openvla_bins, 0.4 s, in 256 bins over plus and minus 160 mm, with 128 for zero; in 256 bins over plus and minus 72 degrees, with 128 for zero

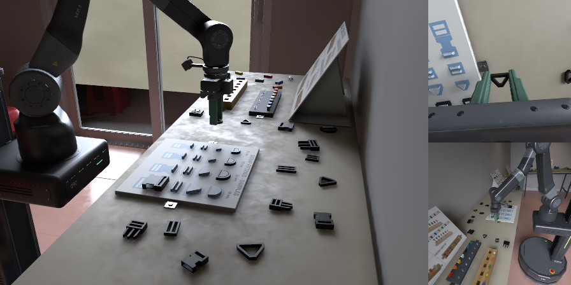R 6 -68 1107, 1 91 41, 36 -39 85, 28. Base. Camera 457, 0 -91 -41

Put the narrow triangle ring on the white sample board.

128 165 77 128 120 125 40 128 128 128
